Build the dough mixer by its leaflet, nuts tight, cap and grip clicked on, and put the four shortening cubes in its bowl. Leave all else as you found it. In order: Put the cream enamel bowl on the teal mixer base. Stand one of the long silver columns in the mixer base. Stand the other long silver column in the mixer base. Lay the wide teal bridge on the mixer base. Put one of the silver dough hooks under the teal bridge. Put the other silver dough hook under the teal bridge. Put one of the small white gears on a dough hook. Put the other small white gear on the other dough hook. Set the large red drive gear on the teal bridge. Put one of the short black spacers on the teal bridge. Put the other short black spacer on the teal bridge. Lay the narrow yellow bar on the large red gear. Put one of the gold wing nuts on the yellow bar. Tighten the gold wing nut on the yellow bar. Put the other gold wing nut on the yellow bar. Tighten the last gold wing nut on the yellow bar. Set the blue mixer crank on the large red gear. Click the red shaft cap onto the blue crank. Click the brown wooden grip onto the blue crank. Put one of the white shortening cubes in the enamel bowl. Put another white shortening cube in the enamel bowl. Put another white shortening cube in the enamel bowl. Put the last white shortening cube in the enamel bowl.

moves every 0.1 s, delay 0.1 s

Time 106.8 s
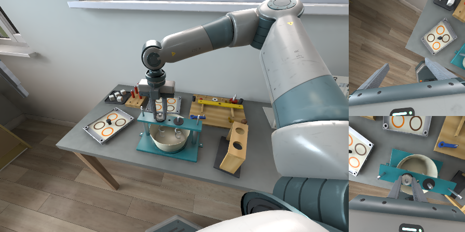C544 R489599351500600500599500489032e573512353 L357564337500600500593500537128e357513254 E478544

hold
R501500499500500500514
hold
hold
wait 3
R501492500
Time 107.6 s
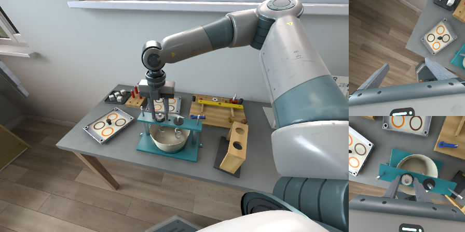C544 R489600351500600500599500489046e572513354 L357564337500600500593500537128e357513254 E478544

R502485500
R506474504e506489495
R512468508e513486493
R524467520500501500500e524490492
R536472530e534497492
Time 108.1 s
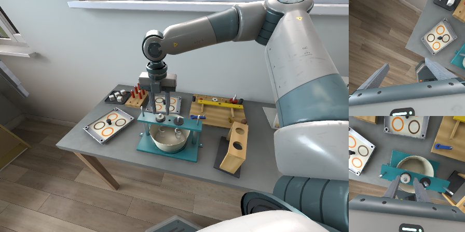C544 R493590354500600500599500488046e577508351 L357564337500600500593500537128e357513254 E478544

R546482540e541506493
R551491544e542511493
R554500546e540515494
R554505547e537517494
R554509547e534519495
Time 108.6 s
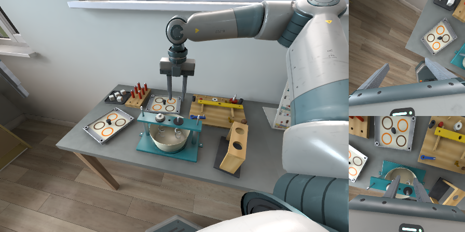C544 R513586372500600499599500488046e594512348 L357564337500600500593500537128e357513253 E478544

R554511546501501500500e530520495
R554514546e526520496
R553516546e522519496
R552517545
R552519545500501499500
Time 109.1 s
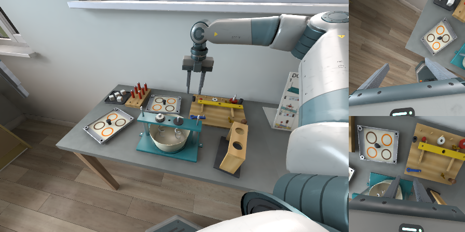C544 R535592392499600500599501487046e607520345 L357564337500600500593500537128e357513253 E478544

R552520545
R552521545
R551522544e504516502
R551522544e500514503
R550524543502501500500
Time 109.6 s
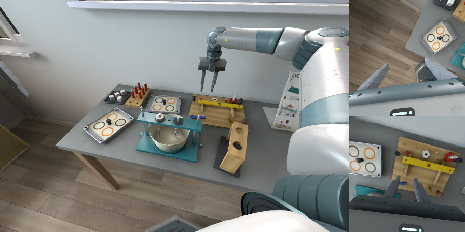C544 R556602411500600499599500486046e610528345 L357564337500600500593500537128e357513253 E478544

R549527543
R546532541
R542537537501501499500
R531541528
R520541517
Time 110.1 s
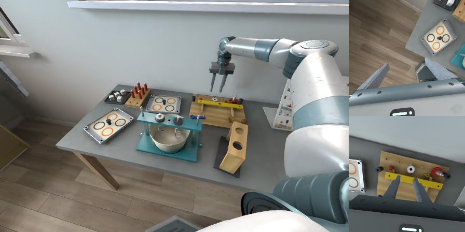C544 R575616427500600499599500485046e607537349 L357564337500600500593500537128e357513253 E478544

R509533508
R503523503
R500512500
R499505499
hold
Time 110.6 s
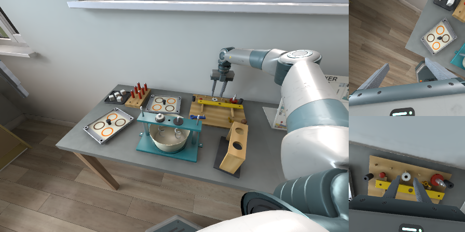C544 R577626429500600500599500485046e606542350 L357564337500600500593500537128e357513253 E478544

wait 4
R499498499
R499498498
hold
R499498498
hold
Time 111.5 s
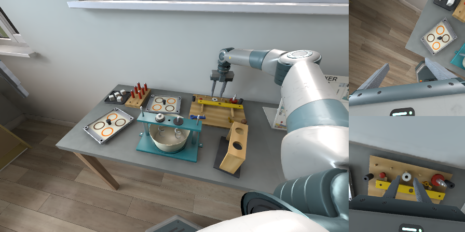C544 R577626429500600500599500485046e606542350 L357564337500600500593500537128e357513253 E478544

hold
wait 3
R500504499
R500510499
R500517499
R500521499
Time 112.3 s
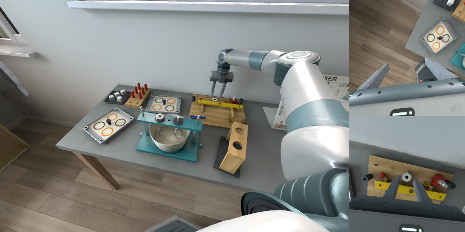C544 R577629429500600500599500485046e605544350 L357564337500600500593500537128e357513253 E478544

R500519499
R500515499
hold
hold
hold
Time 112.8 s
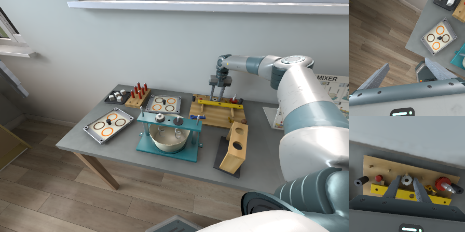C544 R577635430500600500599500485046e604547351 L357564337500600500593500537128e357513253 E478544

R500499499500500500475
hold
hold
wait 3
R500493498
R500485498e498492500
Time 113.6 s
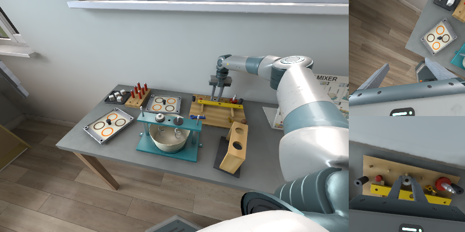C544 R577635430500600500599500485033e604547351 L357564337500600500593500537128e357513253 E478544

R498471496500501500500e500485499
R495459492500503500500e503479497
R487451483500505500500e509475493
R479450472500507500500e514472489
R470453462500508500500
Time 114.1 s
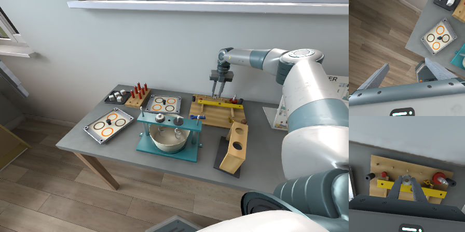C544 R574621426500600500598500481033e609538348 L357564337500600500593500537128e357513253 E478544

R466457455499508500500
R463460452499508501500
R462462451499508501500
R461464451499509501500e505480492
R461464450499509500500e500480495
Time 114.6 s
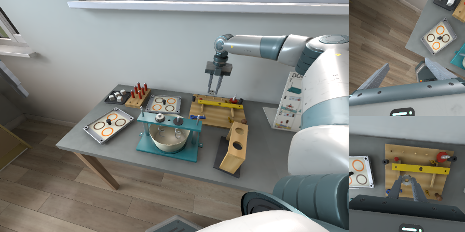C544 R562606411500600501596500471033e615530343 L357564337500600500593500537128e357513253 E478544

R461465450499509500500e497479496
R461465449499508500500e494478497
R461467449499508500500
R460468449499508501500
R459471448499508501500
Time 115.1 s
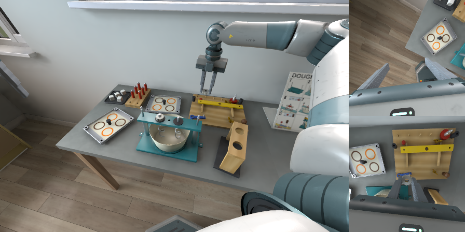C544 R544590389500600501591500458033e614519340 L357564337500600500593500537128e357513254 E478544

R458473447499509501500e482478502
R458478446499509500500e478476503
R457481445499508500500e473476505
R456487445499508500500e471478506
R456494445499508501500e469480507
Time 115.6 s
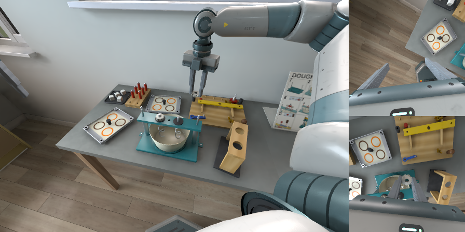C544 R526580367500600501585500447033e606509341 L357564337500600500593500537128e357513254 E478544

R459504448499508501500e467484508
R464513454499508501500e468489509
R474523465499506501500e473498510
R484529477499505501500
R493528489
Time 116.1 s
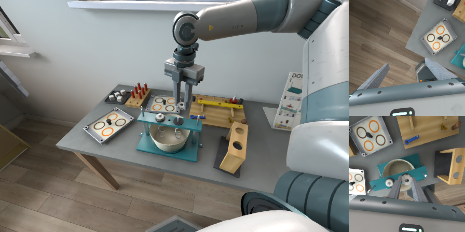C544 R511584349500600500579500439033e595505345 L357564337500600500593500537128e357513254 E478544

R498522495
R500512498
R500505499
hold
hold
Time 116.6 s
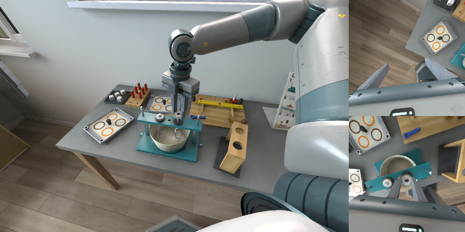C544 R510591347499600500578500437033e594508346 L357564337500600500593500537128e357513254 E478544

hold
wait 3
R502500499
hold
hold
hold
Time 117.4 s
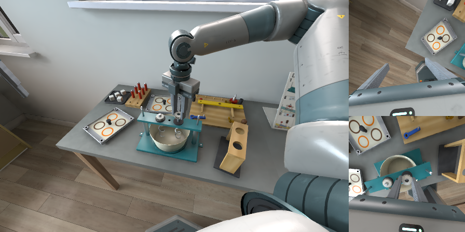C544 R510592347499600500578500437033e594508346 L357564337500600500593500537128e357513254 E478544

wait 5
R501500500500501500500
R501501500
R501503499
R500504499
R500505499
R500506499
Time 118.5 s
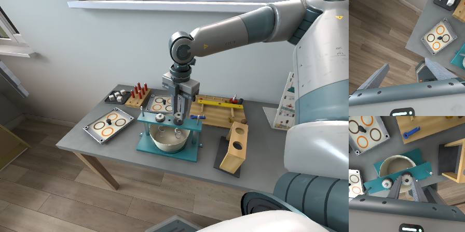C544 R510593347500600500577500436033e594509347 L357564337500600500593500537128e357513254 E478544

R501506499
R501506499
R501505499
R501505499
R501505499
